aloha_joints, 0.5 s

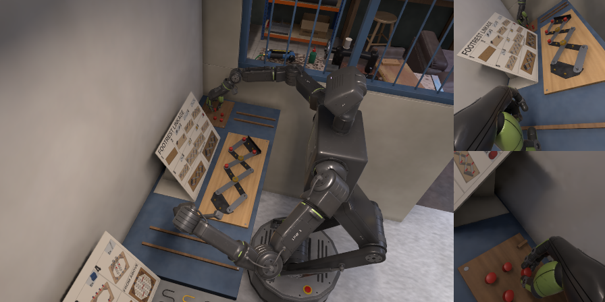R joints 79 63 -88 71 98 -45 -17, 584 -427 853, 0 1 -100, 95 33 1, 10, tips 14 33 124, 24 56 126, 6 60 125, -9 40 60, -21 39 54. L joints 43 47 -11 85 -97 100 129, 490 338 920, -1 0 -100, -38 93 0, 18, tips 17 -24 106, 17 -70 108, 6 -43 74, -10 -40 66, -21 -39 60. Torso joints 367. Base. Camera 270 936 1950, 12 -69 -71, -98 -21 4
[0.751, 0.813, -0.199, 1.480, -1.692, 1.754, 2.252, 0.18, 0.017, -0.024, 0.106, 0.017, -0.070, 0.108, 0.006, -0.043, 0.074, -0.010, -0.040, 0.066, -0.021, -0.039, 0.060, 1.379, 1.106, -1.532, 1.233, 1.715, -0.781, -0.290, 0.10, 0.014, 0.033, 0.124, 0.024, 0.056, 0.126, 0.006, 0.060, 0.125, -0.009, 0.040, 0.060, -0.021, 0.039, 0.054, 0.367, 0.000, 0.000, 0.000]

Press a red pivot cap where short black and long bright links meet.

[0.758, 0.813, -0.201, 1.479, -1.691, 1.758, 2.256, 0.19, 0.016, -0.023, 0.106, 0.017, -0.071, 0.108, 0.006, -0.043, 0.074, -0.010, -0.040, 0.065, -0.021, -0.039, 0.060, 1.489, 1.194, -1.571, 1.597, 1.683, -0.862, -0.227, 0.00, 0.016, 0.047, 0.120, 0.022, 0.049, 0.123, 0.006, 0.054, 0.122, -0.010, 0.041, 0.057, -0.021, 0.041, 0.052, 0.364, 0.000, 0.000, 0.000]
